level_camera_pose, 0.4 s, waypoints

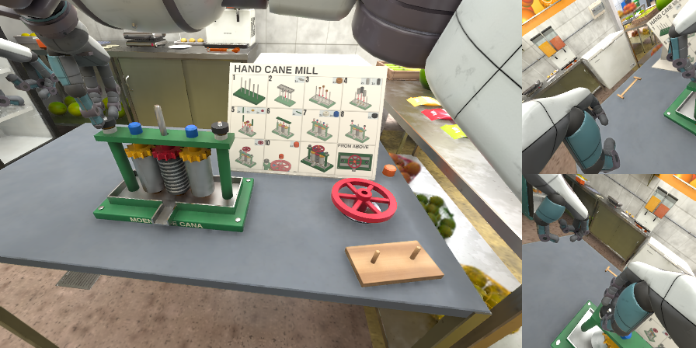R -324 173 448, -2 100 -4, -11 4 99, 21, tips 19 34 154, 34 71 153, 9 80 155. L -538 181 539, 0 100 0, -38 0 -92, 17, tips 25 -32 134, 25 -84 136, 9 -54 93. Base. Head 8 36. Camera 396, 0 59 81, 100 0 0
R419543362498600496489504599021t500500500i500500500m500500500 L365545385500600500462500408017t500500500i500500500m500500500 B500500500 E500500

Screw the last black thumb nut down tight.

R420546362500600495524505597006t503512497i500502500m499495498 Li500499500m500500499 E501500
